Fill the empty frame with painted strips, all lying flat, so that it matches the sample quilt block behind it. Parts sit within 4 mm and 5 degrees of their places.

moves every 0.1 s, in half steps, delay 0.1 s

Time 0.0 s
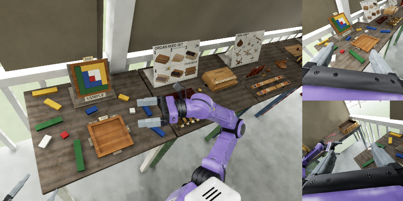C550 R521630336404526489496524597094e641664355 L450679285526525593589532467094e465679156

hold
B505500496
B517500487
B533499473
R494504510 L494504510 B547498461
B556498454
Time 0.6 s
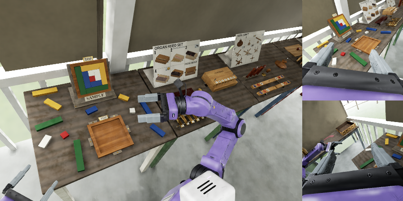C550 R520630343404526494501524597094e641664357 L447678295530525592587533463094e458679164

B560498453
R503500501 B556498455
B547498461
B533499473
B517500488
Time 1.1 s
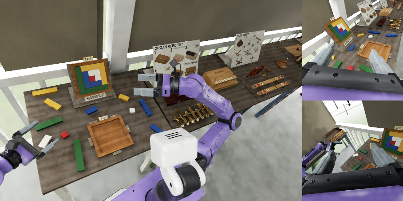C550 R518631371404526508515525596094e640664364 L438679335544526586580532450094e429679203

R502496490 L503496492
L503496489
hold
hold
hold
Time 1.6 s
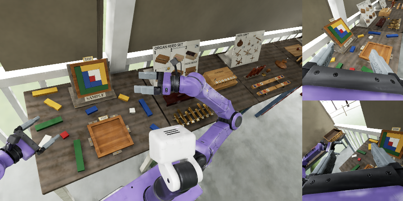C550 R518630372404526509516524596094e639664366 L438679337545525586580532449094e426679208

hold
hold
hold
L501498502
L499490507504498498500
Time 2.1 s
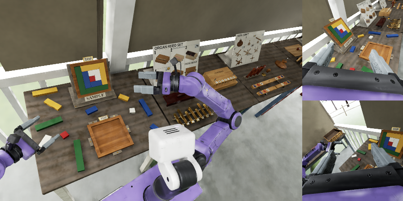C550 R518630372404526509516524596094e639664366 L438679337545525586580532449094e426679208

L500478513508496494500
L500464522512492489500
L501454531518488486500
L496444540520482483500
L493440547523476479500
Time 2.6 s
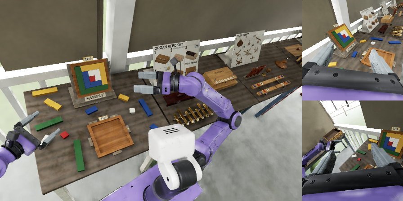C550 R518630372404526510516524596094e639664366 L438673341542517589584531455094e425676209

L486438555521472475500e490470523
L481442559519466472500
L474454566514460470500
L469472566507454469500
L466498565498450470500e487464552
